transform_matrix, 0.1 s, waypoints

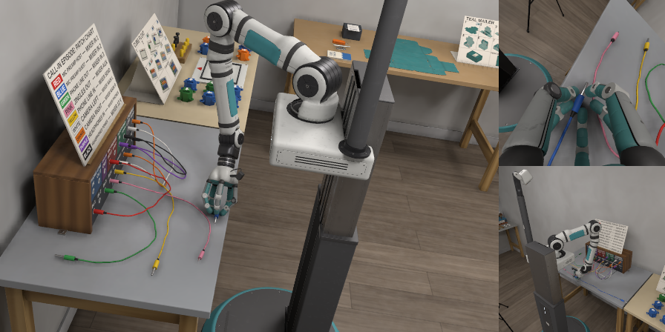R 300 45 25, 3 68 -73, 94 -26 -21, 28, tips 0 -21 147, 21 -7 147, 13 18 147, -13 19 146, -21 -8 146. Camera 221 1493 1169, 0 -84 -55, -99 -8 13
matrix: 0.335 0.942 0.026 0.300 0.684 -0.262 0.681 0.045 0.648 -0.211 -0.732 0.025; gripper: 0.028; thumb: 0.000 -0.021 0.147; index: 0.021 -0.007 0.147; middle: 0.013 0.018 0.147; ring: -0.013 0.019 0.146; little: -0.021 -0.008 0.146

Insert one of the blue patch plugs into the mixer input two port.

matrix: 0.335 0.942 0.026 0.300 0.683 -0.261 0.682 0.044 0.649 -0.211 -0.731 0.022; gripper: 0.011; thumb: 0.000 -0.013 0.147; index: 0.011 -0.004 0.147; middle: 0.008 0.010 0.147; ring: -0.007 0.010 0.147; little: -0.016 -0.005 0.147
